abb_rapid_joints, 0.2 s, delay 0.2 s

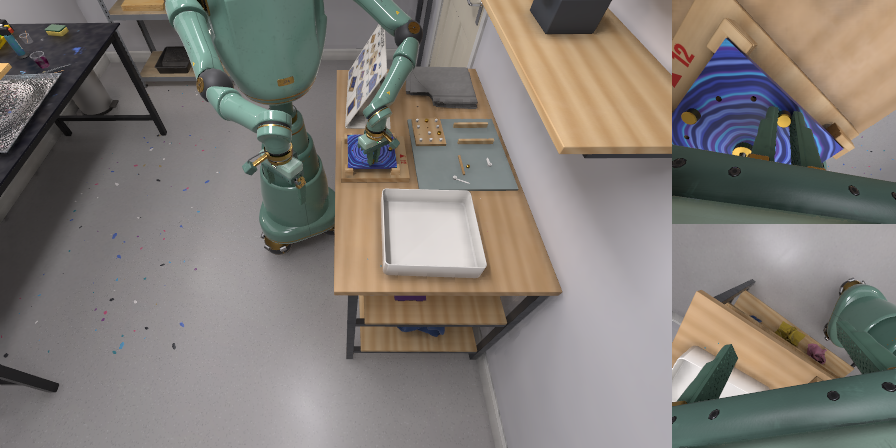R joints 65 3 -32 45 75 -127 -51, 598 -153 1059, 0 0 -100, -89 -45 0, 110. L joints 58 37 -90 85 87 -81 -96, 432 211 875, -1 1 -100, 14 -99 -1, 15. Torso joints 472. Base. Camera 1249 -270 1797, -54 22 -82, 39 92 -2
T_ROB_R: MoveAbsJ [65.2,2.6,-32.4,45.2,75.2,-127.2,-50.7], vmax, fine, tool0;
T_ROB_R: g_MoveTo 110.0;
T_ROB_L: MoveAbsJ [58.4,36.6,-90.2,84.6,86.9,-81.1,-95.7], vmax, fine, tool0;
T_ROB_L: g_MoveTo 14.8;
Set_torso [471.8];
Set_base [0.0,0.0,0.0];

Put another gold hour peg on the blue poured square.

T_ROB_R: MoveAbsJ [65.3,2.6,-32.4,45.0,75.2,-127.1,-50.9], vmax, fine, tool0;
T_ROB_L: MoveAbsJ [57.7,36.1,-90.2,83.6,86.2,-80.2,-96.3], vmax, fine, tool0;
T_ROB_L: g_MoveTo 8.5;
Set_base [0.0,0.1,0.0];
